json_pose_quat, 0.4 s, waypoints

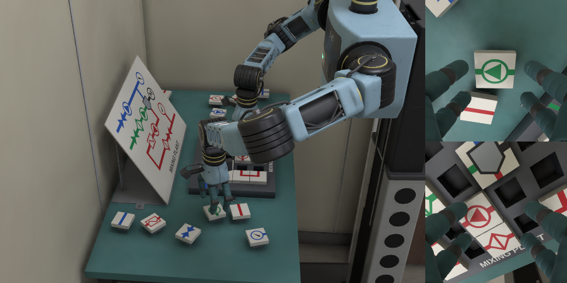R 317 -132 855, 0 0 -100, -59 -81 0, 54, tips 19 -35 131, 19 35 131, -19 34 131, -19 -35 131. L 409 138 845, 0 0 -100, 38 -92 0, 53, tips 18 35 131, 19 -34 131, -19 -35 131, -19 35 131. Base. Camera 384 1282 1808, 2 -83 -56, -100 -2 -1
{"right": {"position": [0.317, -0.132, 0.855], "rotation": [0.000, 0.950, -0.312, 0.001], "gripper": 0.054, "thumb": [0.019, -0.035, 0.131], "index": [0.019, 0.035, 0.131], "middle": [-0.019, 0.034, 0.131], "ring": [-0.019, -0.035, 0.131]}, "left": {"position": [0.409, 0.138, 0.845], "rotation": [0.001, 0.981, 0.194, 0.001], "gripper": 0.053, "thumb": [0.018, 0.035, 0.131], "index": [0.019, -0.034, 0.131], "middle": [-0.019, -0.035, 0.131], "ring": [-0.019, 0.035, 0.131]}, "base": [0.000, 0.000, 0.000]}

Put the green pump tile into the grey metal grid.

{"right": {"position": [0.330, -0.174, 0.855], "rotation": [0.001, 0.892, -0.453, 0.001], "index": [0.019, 0.035, 0.132]}, "left": {"position": [0.407, 0.144, 0.843], "rotation": [-0.001, 0.981, 0.194, 0.000], "index": [0.019, -0.035, 0.131]}}
